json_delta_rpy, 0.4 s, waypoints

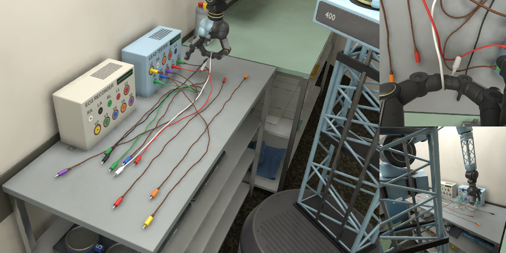R 233 -549 106, -6 -12 -99, 66 -75 5, 0, tips 0 -10 157, 30 95 177, 0 6 159, -30 95 176. Base. Camera 1052 678 790, -42 -70 -57, -87 49 4

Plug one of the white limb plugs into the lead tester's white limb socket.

{"arm": {"position": {"x": -3.6, "y": -5.5, "z": -2.2}, "rotation": {"roll": 0.1, "pitch": -0.1, "yaw": -7.7}, "thumb": {"thumb_x": 0.0, "thumb_y": 20.2, "thumb_z": -15.2}, "index": {"index_x": 0.0, "index_y": -0.1, "index_z": 0.1}, "middle": {"middle_x": 0.0, "middle_y": -33.1, "middle_z": -28.3}, "ring": {"ring_x": 0.0, "ring_y": -0.4, "ring_z": 0.2}}, "base": {"forward": 0.1, "left": 0.0, "turn_left": 0.0}}
